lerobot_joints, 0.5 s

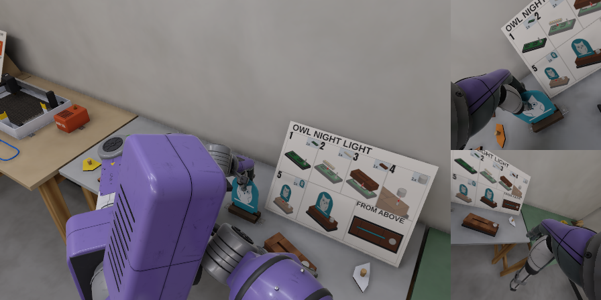R joints 155 26 -78 132 -85 100 -74, 355 -10 244, 0 0 -100, 100 0 0, 96, tips 15 -12 123, 21 106 124, 4 106 125, -13 107 122. L joints 119 88 -75 129 56 -89 76, 457 393 128, 7 5 -100, -80 -59 -8, 0, tips 15 -42 124, 24 -54 126, 7 -55 125, -10 -41 60. Torso joints 348. Base. Camera 145 -329 892, 26 74 -62, 94 -35 -2
{"right_j1.pos": 155.3, "right_j2.pos": 26.3, "right_j3.pos": -77.8, "right_j4.pos": 131.9, "right_j5.pos": -85.4, "right_j6.pos": 100.1, "right_j7.pos": -74.3, "right_grip.pos": 100, "right_thumb_x.pos": 14.9, "right_thumb_y.pos": -12.0, "right_thumb_z.pos": 123.1, "right_index_x.pos": 21.1, "right_index_y.pos": 105.6, "right_index_z.pos": 124.2, "right_middle_x.pos": 3.9, "right_middle_y.pos": 106.3, "right_middle_z.pos": 125.3, "right_ring_x.pos": -12.5, "right_ring_y.pos": 106.7, "right_ring_z.pos": 121.6, "left_j1.pos": 118.6, "left_j2.pos": 87.5, "left_j3.pos": -75.2, "left_j4.pos": 129.4, "left_j5.pos": 56.3, "left_j6.pos": -89.4, "left_j7.pos": 76.0, "left_grip.pos": 0, "left_thumb_x.pos": 15.2, "left_thumb_y.pos": -41.5, "left_thumb_z.pos": 124.3, "left_index_x.pos": 24.4, "left_index_y.pos": -54.2, "left_index_z.pos": 125.9, "left_middle_x.pos": 6.6, "left_middle_y.pos": -54.9, "left_middle_z.pos": 125.1, "left_ring_x.pos": -10.0, "left_ring_y.pos": -40.8, "left_ring_z.pos": 60.2, "t1.pos": 347.6, "forward.pos": 0.0, "left.pos": 0.0, "turn_left.pos": 0.0}

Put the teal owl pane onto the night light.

{"right_j1.pos": 155.4, "right_j2.pos": 26.3, "right_j3.pos": -77.7, "right_j4.pos": 131.9, "right_j5.pos": -85.4, "right_j6.pos": 100.2, "right_j7.pos": -74.3, "right_grip.pos": 100, "right_thumb_x.pos": 14.9, "right_thumb_y.pos": -12.0, "right_thumb_z.pos": 123.1, "right_index_x.pos": 21.1, "right_index_y.pos": 105.6, "right_index_z.pos": 124.3, "right_middle_x.pos": 3.9, "right_middle_y.pos": 106.3, "right_middle_z.pos": 125.3, "right_ring_x.pos": -12.6, "right_ring_y.pos": 106.7, "right_ring_z.pos": 121.6, "left_j1.pos": 128.3, "left_j2.pos": 74.2, "left_j3.pos": -75.4, "left_j4.pos": 129.5, "left_j5.pos": 62.4, "left_j6.pos": -99.6, "left_j7.pos": 76.5, "left_grip.pos": 0, "left_thumb_x.pos": 23.1, "left_thumb_y.pos": -87.8, "left_thumb_z.pos": 92.0, "left_index_x.pos": 17.4, "left_index_y.pos": -28.4, "left_index_z.pos": 111.9, "left_middle_x.pos": 4.1, "left_middle_y.pos": -31.8, "left_middle_z.pos": 110.4, "left_ring_x.pos": -10.0, "left_ring_y.pos": -42.6, "left_ring_z.pos": 56.6, "t1.pos": 347.2, "forward.pos": 0.1, "left.pos": 0.0, "turn_left.pos": 0.0}
